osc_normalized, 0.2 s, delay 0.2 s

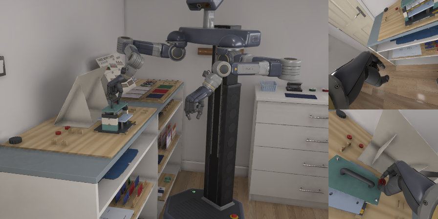R 515 -175 137, 1 0 -100, 61 -79 0, 8, tips 15 30 124, 16 62 126, 6 44 63, -10 42 57, -22 42 52. L 388 301 142, 0 0 -100, -94 34 1, 12, tips 15 -28 124, 15 -66 125, 6 -44 74, -10 -40 66, -22 -39 59. Base. Camera 1335 1346 569, -58 -77 -27, -80 60 1

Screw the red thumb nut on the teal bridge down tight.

[-0.001, -0.007, -0.001, 0.000, 0.000, 0.000, 1.00, -0.027, -0.023, 0.014, 0.000, 0.000, 0.000, 0.000, 0.000, 0.000, 0.000, 0.000, 0.000, 0.000, 0.000, 0.000, -0.001, -0.007, 0.003, 0.000, 0.000, 0.000, 0.74, 0.000, 0.000, 0.000, 0.000, 0.000, 0.000, 0.000, 0.000, 0.000, 0.000, 0.000, 0.000, 0.000, 0.000, 0.000, 0.003, 0.000, -0.001]
